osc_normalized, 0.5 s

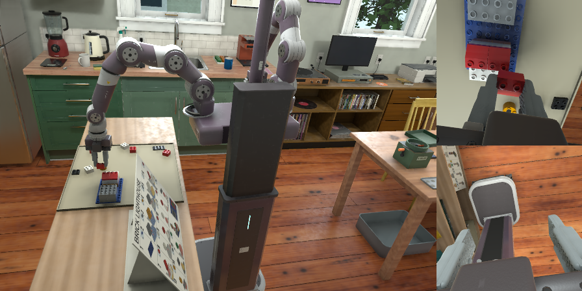R 303 -172 303, 0 0 -100, 0 -100 0, 94. L 47 600 118, 0 1 -100, 16 99 1, 30. Base. Camera -1125 496 866, 82 -28 -50, -28 -96 8

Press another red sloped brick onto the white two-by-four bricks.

[0.000, 0.003, 0.000, 0.000, 0.000, 0.000, -1.00, 0.080, -0.088, -0.088, -0.006, -0.003, 0.081, 1.00, 0.000, 0.000, 0.000]
